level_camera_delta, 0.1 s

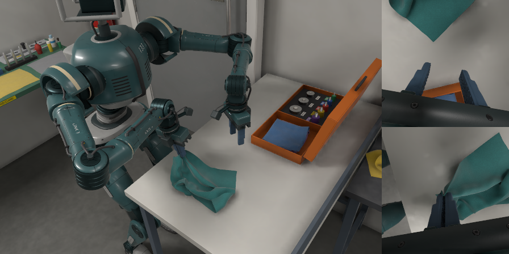R -104 782 844, 18 98 6, 80 -11 -59, 3. L 94 745 872, 0 100 1, -34 -1 94, 52. Base. Camera 879, -6 62 78, 100 9 0

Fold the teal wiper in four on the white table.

R500501500502500497503 L497508490499519501500 B500500500
